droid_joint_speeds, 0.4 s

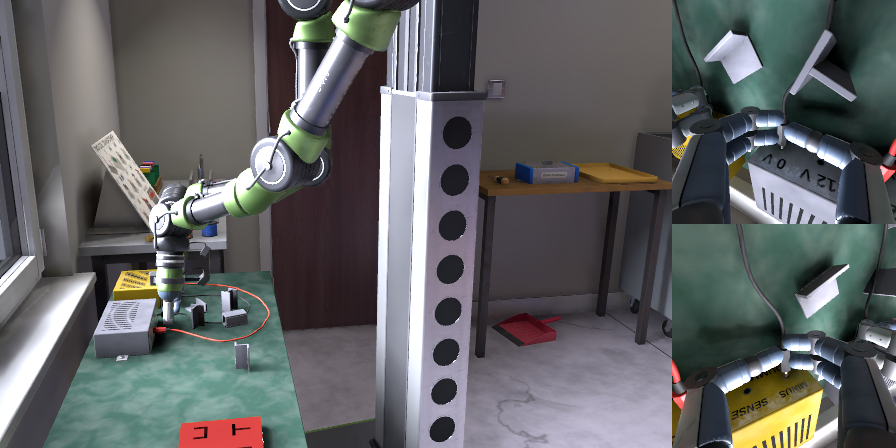R joints 21 -7 86 -15 -73 -100, 395 -309 18, 8 40 -91, 8 91 41, 2, tips 0 -10 126, 12 8 130, -12 11 131. L joints -50 26 43 -16 -77 -44, 418 -196 18, 1 -41 -91, 20 89 -40, 2, tips 0 9 126, 12 -9 130, -12 -11 131. Torso joints 617. Base. Camera 498 1211 610, -31 -91 -26, -95 32 0

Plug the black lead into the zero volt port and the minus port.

[-0.02, 0.09, -0.09, 0.00, -0.01, 0.02, 1.00, 0.000, 0.000, 0.000, 0.000, 0.000, 0.000, 0.000, 0.000, 0.000, 0.04, 0.11, -0.18, -0.01, 0.08, -0.02, 1.00, 0.000, 0.000, 0.000, 0.000, 0.000, 0.000, 0.000, 0.000, 0.000, 0.000, 0.000, 0.000, 0.000]
